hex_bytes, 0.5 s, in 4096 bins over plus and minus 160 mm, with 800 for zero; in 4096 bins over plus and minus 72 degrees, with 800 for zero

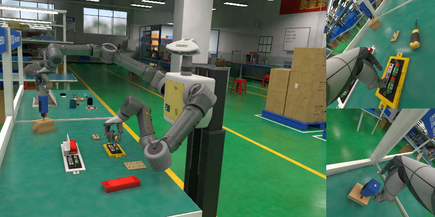R -708 307 1728, 0 100 0, -84 0 55, 45, tips 12 9 134, 16 93 135, 7 47 80, -11 43 71. L -233 503 1457, 0 100 0, 94 0 -34, 19, tips 14 -24 135, 17 -72 136, 6 -47 80, -11 -43 72. Base. Camera 568, 1 21 98, 100 -6 0

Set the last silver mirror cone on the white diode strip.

800807805800800800926800800800800800800800800800800800800DC25807C3809804A28D9E8037E67F68027F0801800800800800800800800800800
